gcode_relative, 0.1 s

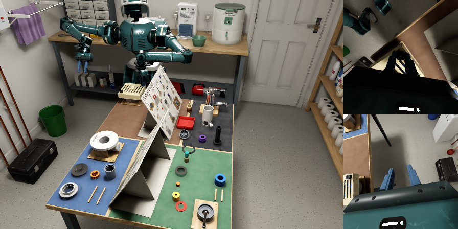R 488 -241 205, 65 4 -76, 7 -100 0, 35. L 395 152 107, -3 -1 -100, 74 67 -3, 23. Base. Camera 1856 712 957, -79 -19 -58, -23 97 0

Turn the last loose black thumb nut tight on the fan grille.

T2 G91 G1 X0.0 Y-0.1 Z0.0 A0.2 B0.2 C-0.6 S13.0
